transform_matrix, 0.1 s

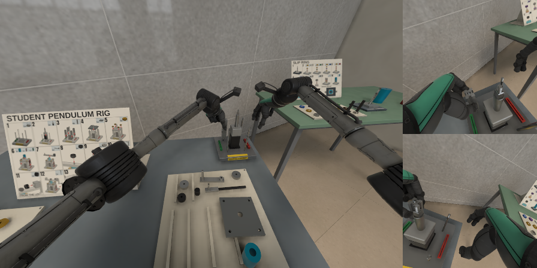R 765 -184 899, -1 18 -98, 100 4 0, 59, tips 15 10 124, 24 84 126, 6 83 125, -10 40 66, -21 39 60. L 760 -31 874, 6 -38 -92, -98 -18 1, 7, tips 16 -31 125, 16 -60 125, 7 -45 62, -11 -43 56, -22 -42 51. Base. Head 6 21. Camera 202 10 1211, 82 10 -57, 10 -99 -3
right matrix: -0.035 0.999 -0.009 0.765 0.983 0.036 0.178 -0.184 0.178 -0.002 -0.984 0.899; gripper: 0.059; thumb: 0.015 0.010 0.124; index: 0.024 0.084 0.126; middle: 0.006 0.083 0.125; ring: -0.010 0.040 0.066; little: -0.021 0.039 0.060
left matrix: 0.165 -0.984 0.061 0.760 -0.909 -0.175 -0.379 -0.031 0.384 0.007 -0.923 0.874; gripper: 0.007; thumb: 0.016 -0.031 0.125; index: 0.016 -0.060 0.125; middle: 0.007 -0.045 0.062; ring: -0.011 -0.043 0.056; little: -0.022 -0.042 0.051
base: 0.000 0.000 0.000
head: 0.107 0.362

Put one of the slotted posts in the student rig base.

right matrix: -0.035 0.999 -0.009 0.764 0.983 0.036 0.178 -0.184 0.179 -0.002 -0.984 0.899; middle: 0.006 0.084 0.125
left matrix: 0.165 -0.984 0.060 0.760 -0.909 -0.175 -0.379 -0.032 0.384 0.008 -0.923 0.875; gripper: 0.000; thumb: 0.018 -0.047 0.119; index: 0.018 -0.043 0.119; middle: 0.007 -0.045 0.063; little: -0.022 -0.042 0.050
